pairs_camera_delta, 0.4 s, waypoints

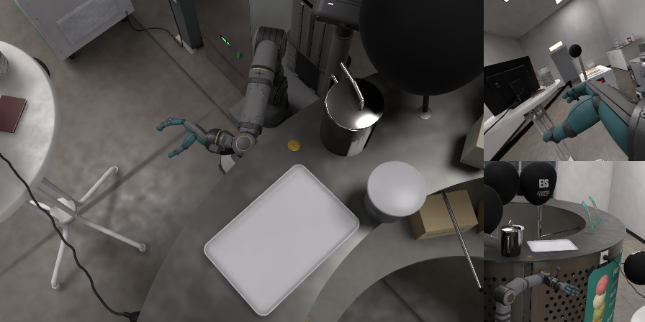R -201 -54 1278, -90 42 13, -39 -89 23, 68, tips 13 -1 105, 18 79 106, 3 80 105. Camera 2329, -6 -36 -93

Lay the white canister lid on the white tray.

position x=-1 y=+7 z=-58 rotation rx=+1.4 ry=-13.2 rz=-13.3 grip=-33 thumb thumb_x=+0 thumb_y=+18 thumb_z=+0 index index_x=+0 index_y=-17 index_z=+0 middle middle_x=+0 middle_y=-19 middle_z=+0
